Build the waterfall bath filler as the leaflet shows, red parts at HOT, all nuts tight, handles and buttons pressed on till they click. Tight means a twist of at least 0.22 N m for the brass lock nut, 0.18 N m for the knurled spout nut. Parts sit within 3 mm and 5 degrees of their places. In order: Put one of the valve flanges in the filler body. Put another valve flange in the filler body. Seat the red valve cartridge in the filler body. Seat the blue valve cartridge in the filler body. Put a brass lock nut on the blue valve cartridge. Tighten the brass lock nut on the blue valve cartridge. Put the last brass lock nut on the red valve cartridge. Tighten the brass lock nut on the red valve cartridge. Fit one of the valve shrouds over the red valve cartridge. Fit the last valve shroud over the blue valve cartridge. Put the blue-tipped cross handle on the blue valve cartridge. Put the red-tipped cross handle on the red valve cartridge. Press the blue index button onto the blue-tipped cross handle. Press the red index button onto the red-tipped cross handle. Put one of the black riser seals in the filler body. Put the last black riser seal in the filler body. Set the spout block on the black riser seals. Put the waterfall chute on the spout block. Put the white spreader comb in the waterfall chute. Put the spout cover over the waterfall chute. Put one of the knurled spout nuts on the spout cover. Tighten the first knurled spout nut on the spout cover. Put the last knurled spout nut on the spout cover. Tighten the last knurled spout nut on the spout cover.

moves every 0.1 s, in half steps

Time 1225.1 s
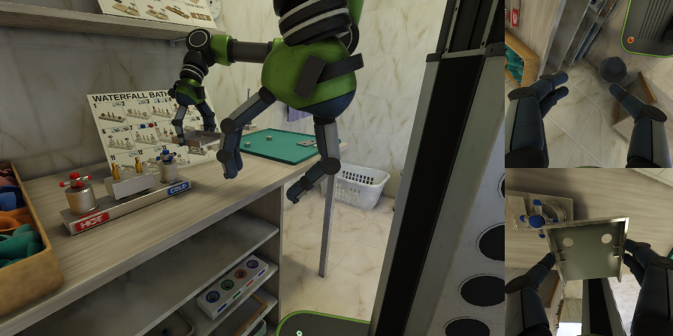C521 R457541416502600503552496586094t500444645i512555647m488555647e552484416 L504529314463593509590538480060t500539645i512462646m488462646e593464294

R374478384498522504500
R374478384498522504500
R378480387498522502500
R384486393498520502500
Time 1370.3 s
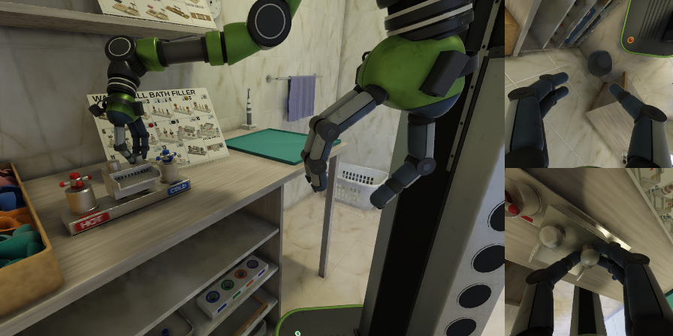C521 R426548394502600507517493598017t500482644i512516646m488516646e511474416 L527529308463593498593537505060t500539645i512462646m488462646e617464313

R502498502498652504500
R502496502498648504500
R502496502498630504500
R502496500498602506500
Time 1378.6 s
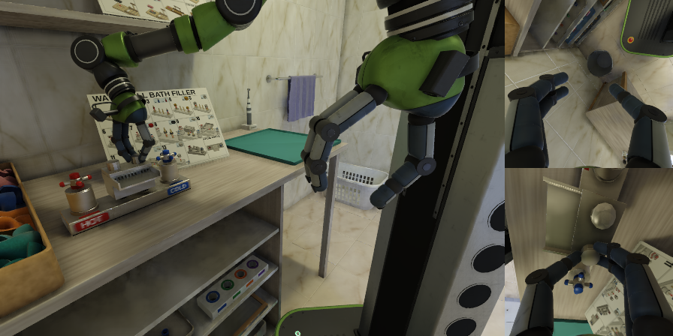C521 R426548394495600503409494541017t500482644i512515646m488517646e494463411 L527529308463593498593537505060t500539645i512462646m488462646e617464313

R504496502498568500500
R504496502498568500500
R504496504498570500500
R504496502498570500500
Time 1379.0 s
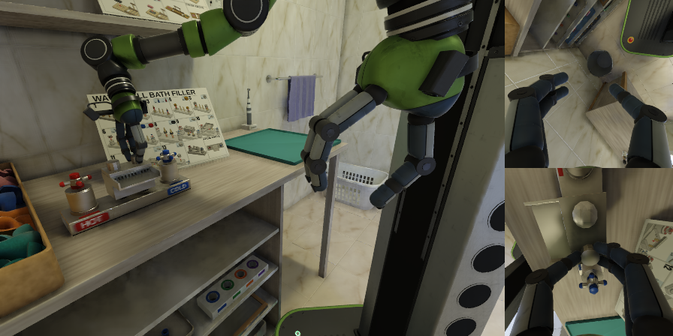C521 R426548394496600504431494572017t500482644i512515646m488517646e498466413 L527529308463593498593537505060t500539645i512462646m488462646e617464313

R506496502498570500500
R506496502498568500500
R506496502498568500500
R506496502498568500500
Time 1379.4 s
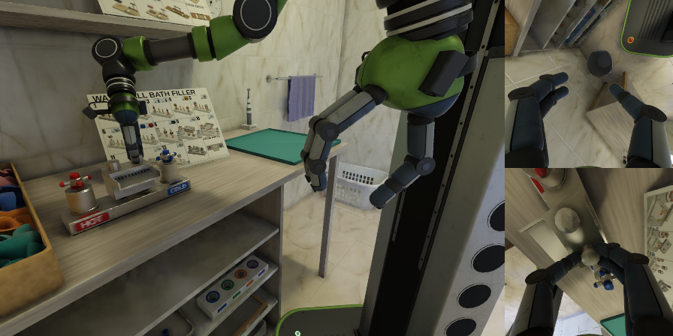C521 R426548394498600505462495592016t500482644i512515646m488517646e503470415 L526529308463593498593537505060t500539645i512462646m488462646e617464313

R506496502500568500500
R506496502500570502500
R506496502500570502500
R506496502498570502500
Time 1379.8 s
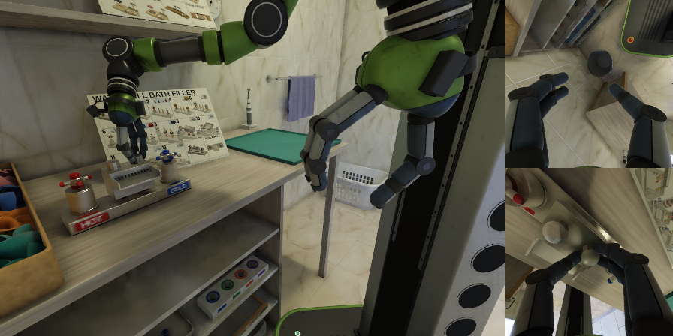C521 R425548394500600506498494600016t500482644i512514646m488517646e509474416 L527529308463593498593537505060t500539645i512462646m488462646e618464313

R506496500498566500500
R506496500498556500500
R506496500500542502500
R506496500500532502500
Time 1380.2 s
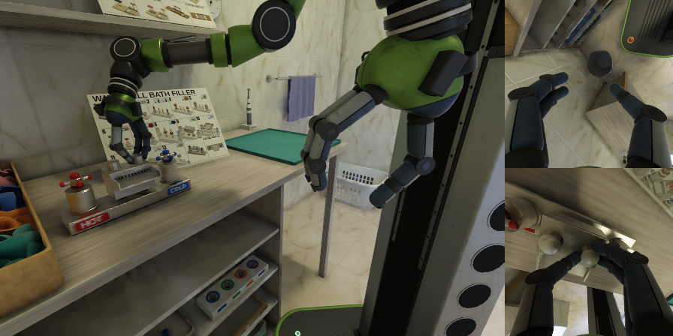C521 R425548394502600505526495596016t500482644i512514646m488517646e514476416 L527529308463593498593537505060t500539645i512462646m488462646e617464313

R506496500500528502500
R504498500500496500500t500524489m500477489
hold
R504498500500488500500
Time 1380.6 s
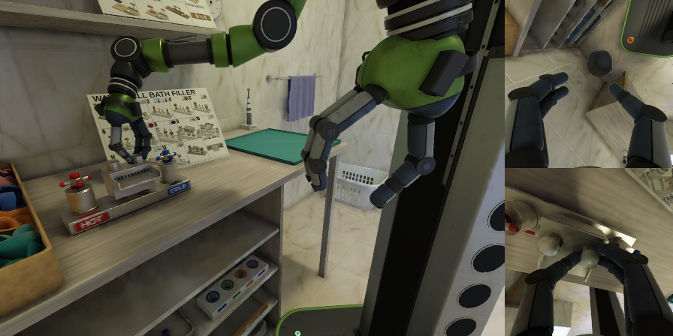C521 R425548394502600505527494596016t500482644i512513646m488517646e514476416 L527529308463593498593538505060t500539645i512462646m488462646e617464313

hold
hold
R506496498500508502500
R508496499500516502500
R508496499500522502500
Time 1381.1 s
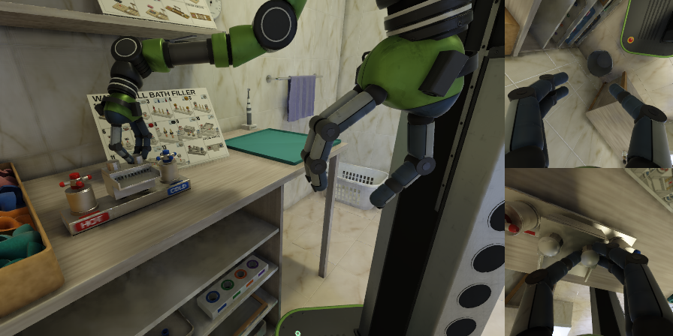C521 R425548394502600505530495595016t500482644i512513646m488517646e515476416 L527529308463593498593537505060t500539645i512462646m488462646e617464313

R508496499500524500500
hold
R508498499498512500500
hold
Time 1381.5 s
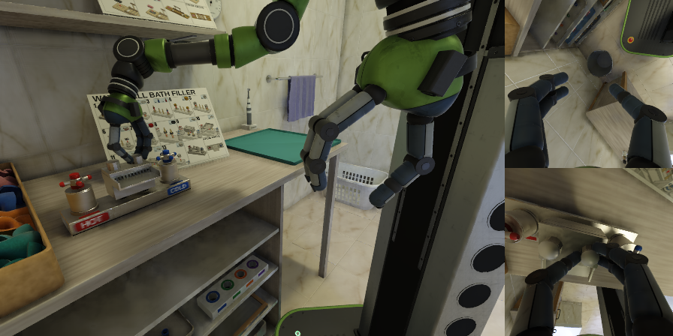C521 R425548394502600505538495592016t500482644i512513646m488517646e516477416 L527529308463593498593537505060t500539645i512462646m488462646e617464313

hold
hold
R504498500500500500500
hold
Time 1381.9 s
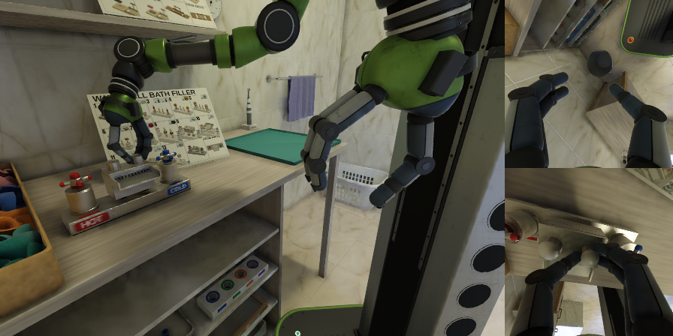C521 R425548394502600504539495592016t500482644i512513646m488517646e516477416 L527529308463593498593537505060t500539645i512462646m488462646e617464313

hold
hold
R502498500500500500500
hold
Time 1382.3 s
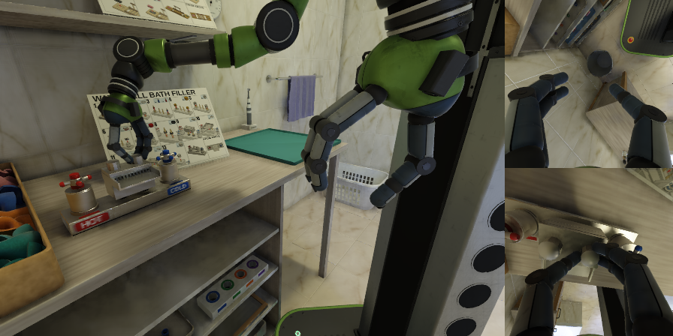C521 R425548394503600505538495592016t500482644i512513646m488517646e515476416 L527529308463593498593537505060t500539645i512462646m488462646e617464313

hold
hold
R502498500500500500500
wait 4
R504498500t500514495i500490496m500486495
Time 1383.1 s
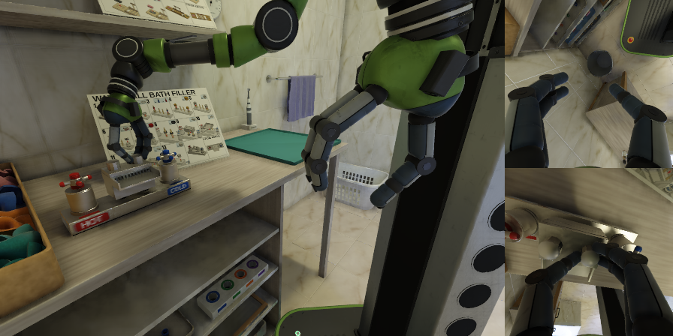C521 R425548394503600505537495593016t500482644i512513646m488517646e515476416 L527529308463593498593538505060t500539645i512462646m488462646e617464313

R506498498500506502500t500501500i500499500m500499500
R508496499t500499500i500501500m500501500
R508498499500506502500t500498500i500502500m500502500
Rt500497499i500503499m500503499
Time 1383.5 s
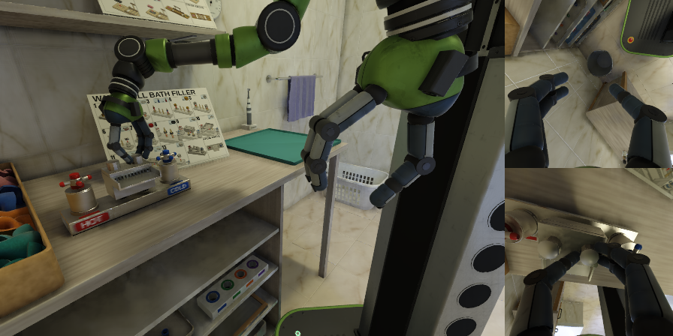C521 R426548394502600504539495592022t500479645i512516647m488519647e516477416 L527529308463593498593538505060t500539645i512462646m488462646e617464313

hold
hold
Ri500501500
Rt500502500
R502494500
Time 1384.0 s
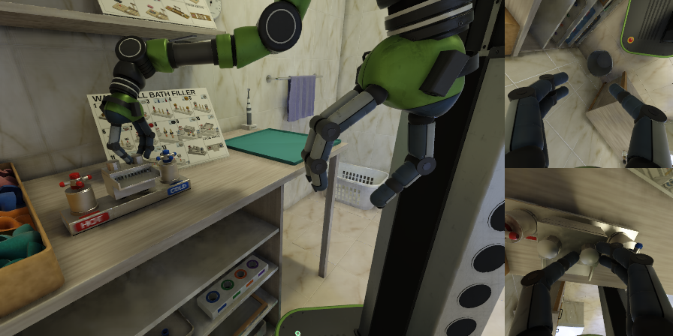C521 R426548394502600504540495592025t500478644i512519646m488522646e516477416 L527529308463593498593538505060t500539645i512462646m488462646e617464313

R504484500
R506464500i500499500
R524442504
R555426510
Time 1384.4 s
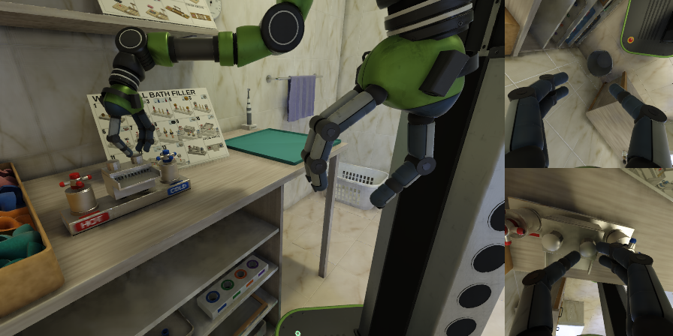C521 R427542394502600504540495592024t500479644i512518646m488522646e518478416 L527529308463593498593537505060t500539645i512462646m488462646e617464313

R591420517t500499501i500504501m500501501
R621420523t500498501
R635426524t500497501i500505500
R635436524
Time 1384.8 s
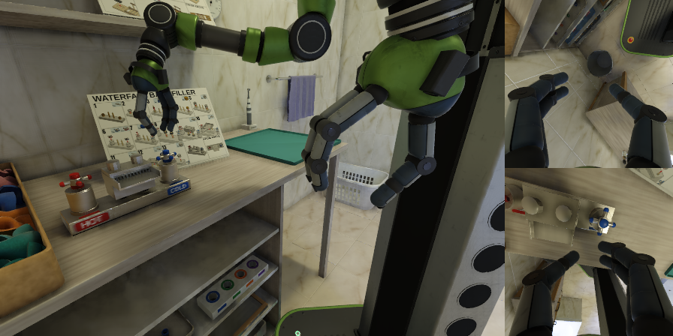C521 R445529398501600504540496592029t500477645i512522646m488523647e535483418 L527529308462593498593538505060t500539645i512462646m488462646e617464313

R623450521
R601468518
R573484513
R546498507
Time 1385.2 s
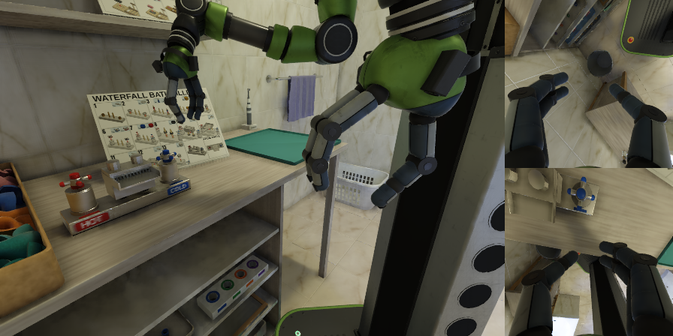C521 R461524401501600504540496592030t500476645i512523646m488523647e550484420 L527529308462593498593538505060t500539645i512462646m488462646e617464313

R524504504
hold
hold
hold
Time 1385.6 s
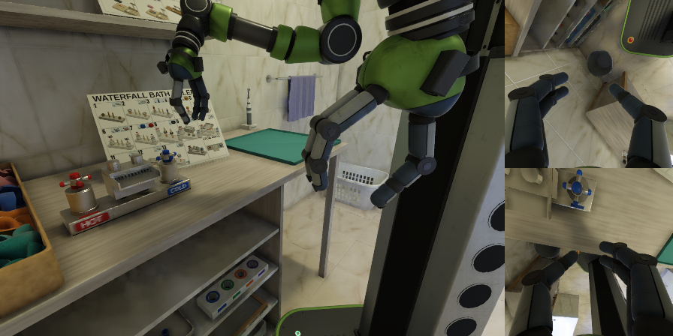C521 R462525402502600504540495592030t500476645i512523646m488523647e553484420 L527529308462593498593538505060t500539645i512462646m488462646e617464313

R502500500
hold
R502500500
hold
